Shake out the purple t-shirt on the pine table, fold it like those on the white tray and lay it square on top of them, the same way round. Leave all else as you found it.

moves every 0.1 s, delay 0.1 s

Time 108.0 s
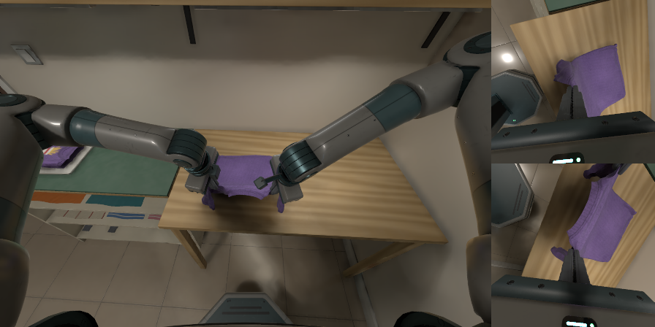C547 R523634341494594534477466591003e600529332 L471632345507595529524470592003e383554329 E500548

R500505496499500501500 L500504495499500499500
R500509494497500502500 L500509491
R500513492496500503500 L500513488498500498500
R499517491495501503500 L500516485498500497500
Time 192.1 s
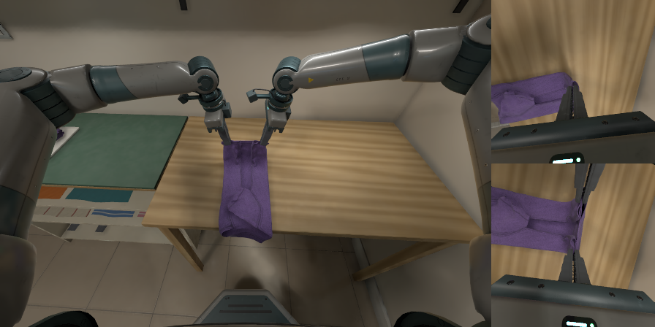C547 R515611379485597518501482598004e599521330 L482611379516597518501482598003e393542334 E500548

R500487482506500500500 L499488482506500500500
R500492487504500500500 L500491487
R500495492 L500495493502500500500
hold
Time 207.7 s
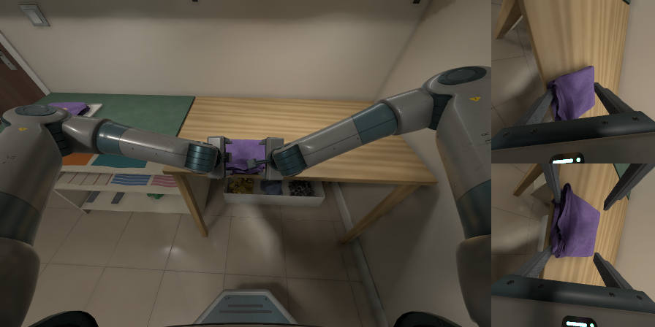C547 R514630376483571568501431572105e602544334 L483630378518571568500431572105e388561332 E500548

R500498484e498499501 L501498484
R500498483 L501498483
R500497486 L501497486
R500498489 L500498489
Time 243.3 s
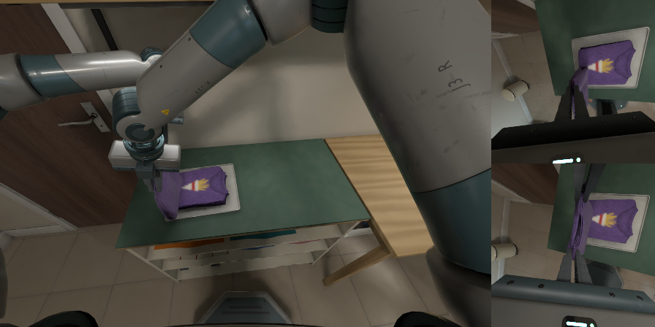C547 R435606326472595511595526516008e527498324 L429606359477595481595526516007e376535323 E500548

R500499501 L500499501
R498499503 L498499503
R495500507 L495500507
R493500510 L493500511
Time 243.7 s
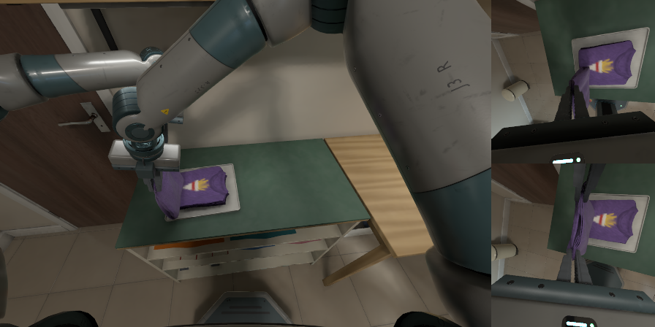C547 R434606326472595511595526516008e527499325 L429606360477595480595526516007e376536323 E500548

R490501514 L490501514
R488501517 L489501517
R487502518 L487502518500501500500
R487503519 L487502519
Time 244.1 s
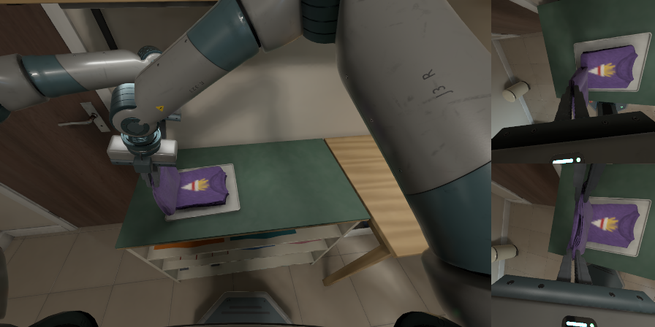C547 R431607332472595511595526516008e525503326 L425607365477595480595526516007e376537323 E500548

R487503518 L488502518
R489503516 L489502517
R491503514 L491503514
R494504510 L493504510
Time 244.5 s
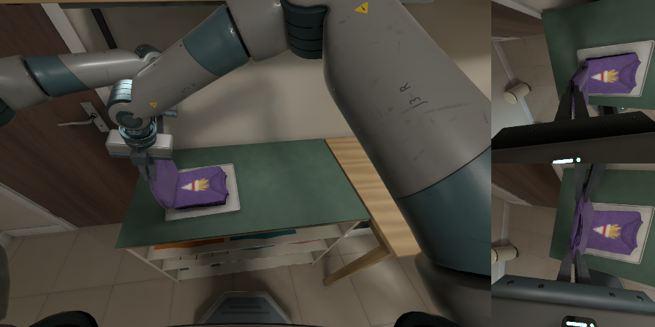C547 R426608338472595511595526516008e523508328 L421608371478595480595526516007e377538324 E500548

R496505507 L496505507
R498507504 L498507505
R498509503 L499509503
R499512502500501501500 L500512502
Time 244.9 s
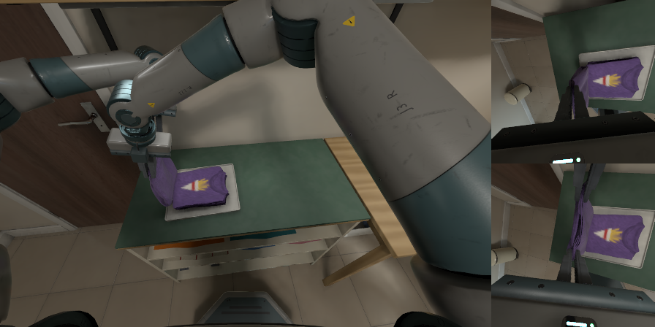C547 R425611341472595511595526516008e521511329 L419611374477595480595526516007e378539325 E500548

R500514502 L500514502501500501500e504507504
R500515501 L500515501e504507504
R501515501500500501500 L500515500500500502500e505506504
R501514500 L501514500
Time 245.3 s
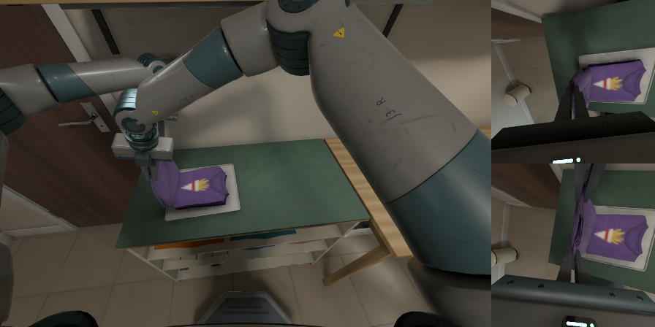C547 R424616342472595511595526515008e520515329 L419616375477595480595527516007e378542325 E500548

R504512500500500502500 L503512500500501502500
R508511500500500502500 L507511501500501502500
R514511501500501503500 L513511501500500503500
R519511501499500504500 L520511502499500503500
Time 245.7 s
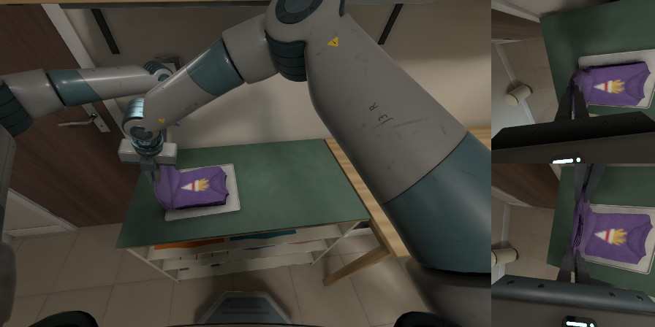C547 R425620342470595511595528516008e521516330 L419620375475595480595528515007e380543326 E500548

R525511503499500505500 L525511503499500504500
R529511503499500505500 L528510503499500505500
R530510504499500505500 L530510504500500505500
R530509503499500504500 L530509503500501505500
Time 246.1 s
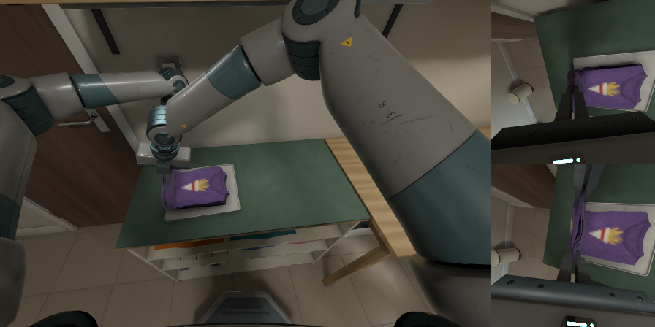C547 R433624343465593510593533515008e531517334 L428624377470593479593533515007e390546332 E500548

R528508503499500504500 L528508503500501504500e533504516
R525506502499500503500 L525506503500501504500
R520504502499501503500 L520504502500500503500
R515503501e514502503 L515502501
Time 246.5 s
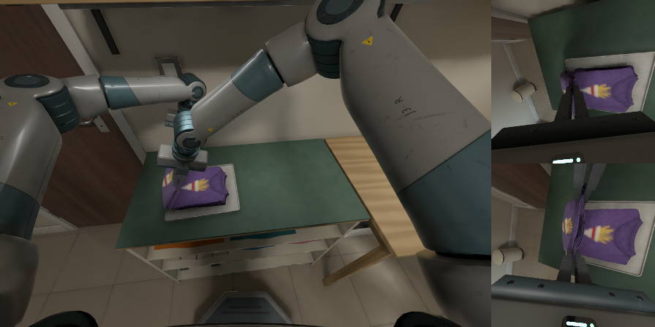C547 R442627345461592509591538515008e539517336 L436628378465591479591538515007e399547337 E500548

R509501500500500501500
R504500499 L504499500
hold
hold
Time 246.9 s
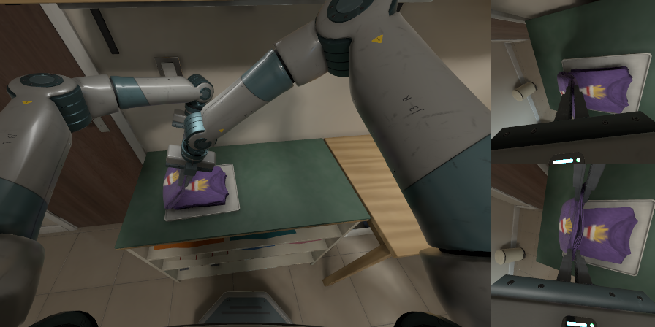C547 R444628345460591509591539515008e541516336 L439628379465591479591539515007e401547337 E500548

hold
R504500499500500501500 L503500499500500501500
R506502500 L506502499
R511505500500500502500 L510505500499500502500
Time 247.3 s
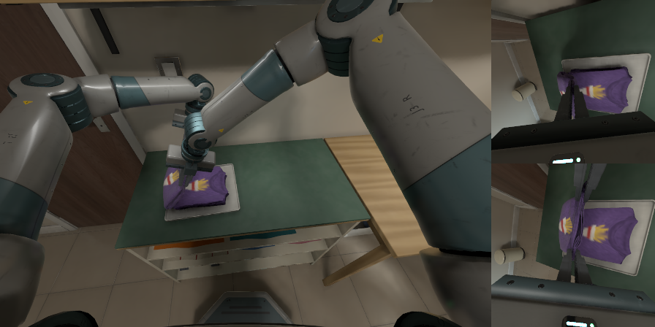C547 R445628345459591509591539515008e542517336 L439628379464591479591539515007e402548338 E500548

R514507501499500503500 L514507501499500503500
R518509501499500504500 L517509502499500504500
R520511502499501504500 L519510502500500504500
R519511501500500504500 L519511502500500504500
